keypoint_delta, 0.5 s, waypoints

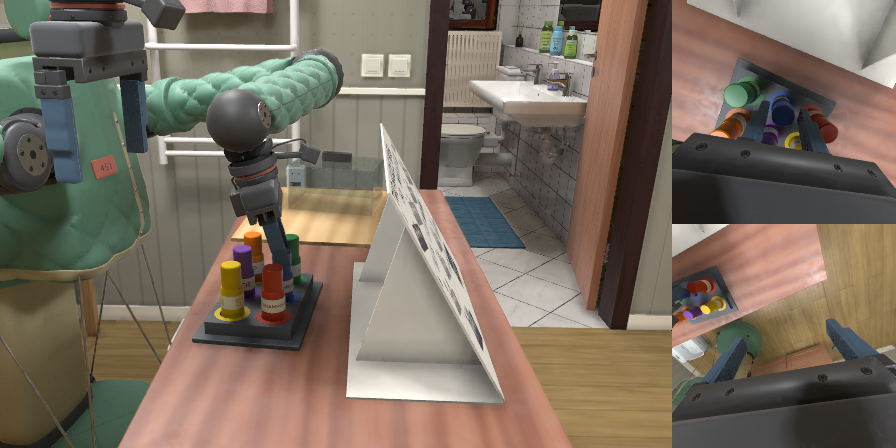R -220 135 574, 0 100 0, -19 0 -98, 110. L -78 351 853, 27 96 3, 7 1 -100, 40. Camera 453, 0 34 94, 100 -1 0

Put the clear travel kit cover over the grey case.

R500500500 L501472510500500498500501498
